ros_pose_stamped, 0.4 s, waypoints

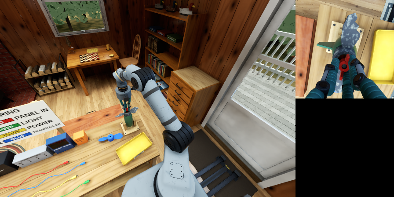R 624 18 251, 0 0 -100, -55 -84 0, 21. Camera 16 133 926, 65 -32 -69, -44 -90 0
pose: {position: {x: 0.6242, y: 0.0185, z: 0.2514}, orientation: {x: 0.958, y: -0.287, z: -0.001, w: 0.000}}
gripper: {position: 0.0206}

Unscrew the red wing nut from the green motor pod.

pose: {position: {x: 0.6242, y: 0.0185, z: 0.2544}, orientation: {x: 0.960, y: -0.280, z: -0.001, w: 0.000}}
gripper: {position: 0.0548}
